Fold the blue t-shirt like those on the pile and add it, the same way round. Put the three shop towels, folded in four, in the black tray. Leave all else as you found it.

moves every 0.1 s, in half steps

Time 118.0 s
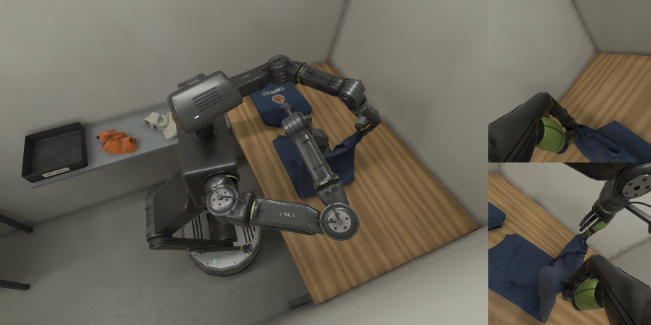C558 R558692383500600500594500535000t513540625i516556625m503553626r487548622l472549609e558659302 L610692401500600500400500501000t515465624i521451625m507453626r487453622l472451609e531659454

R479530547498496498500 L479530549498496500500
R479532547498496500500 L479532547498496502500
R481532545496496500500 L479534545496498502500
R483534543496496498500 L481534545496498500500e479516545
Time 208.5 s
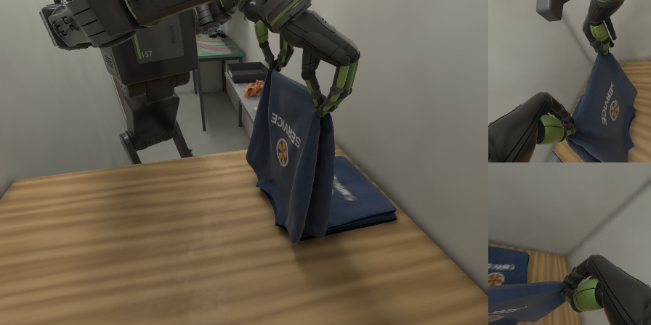C538 R533541344509600497595490471000t519542623i523557627m508549627r488547621l472550609e434515372 L514542397509600496408510538000t514453624i516438627m504441626r488452620l472447609e524490476

R474528489502508502500 L480528489502508502500
R470528489500508504500 L476528489500508504500
R466528489500506504500 L472526491500506504500
R464524494 L468524491500504502500
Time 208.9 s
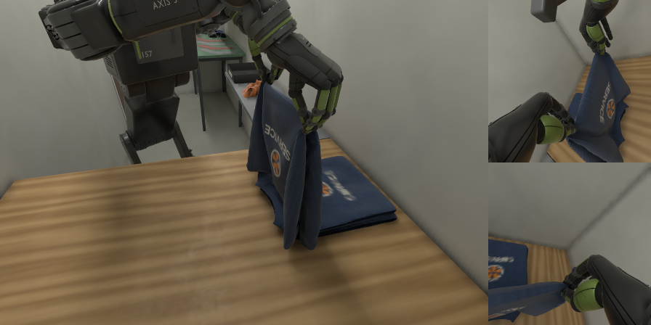C538 R527549341507600497594493466000t519542623i523557627m508549627r488547621l472550609e428519366 L509549395506600497410507543000t514453624i516438627m504441626r488452620l472447609e524493473

R460522494500502500500 L464522494
R458520492 L460520494
R458516492 L458518492e483500469
R458516494 L456518492
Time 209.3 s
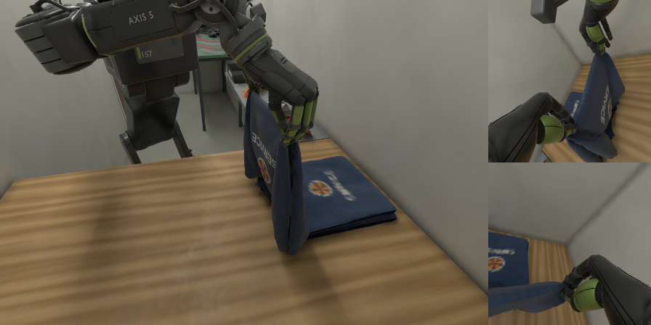C538 R519554339507600497593493465000t519542623i523557627m508549627r488547621l472550609e418523358 L501554393506600497410507544000t514453624i516438627m504441626r488452620l472447609e521493466

R458518494e461508478 L458518494
R460520494 L460520494
R464522494 L462522494
R464526494 L464526496
